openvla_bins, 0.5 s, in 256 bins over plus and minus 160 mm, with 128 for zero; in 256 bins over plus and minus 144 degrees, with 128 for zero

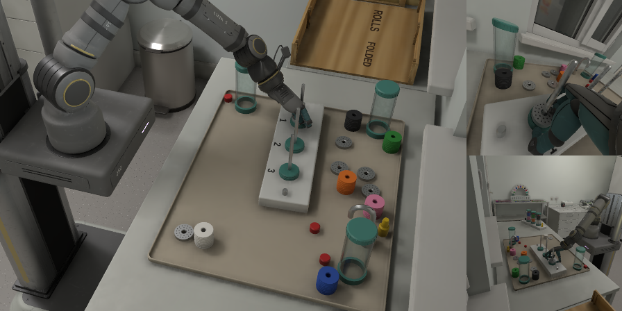R 168 -91 1406, 36 51 78, 48 61 -62, 32, tips 11 8 91, 13 70 91, 5 37 58. Base. Camera 969, 0 -71 -70

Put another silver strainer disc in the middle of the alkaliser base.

113 104 90 128 124 124 98 130 128 127 128 128 128 128 128 129 128 128 128
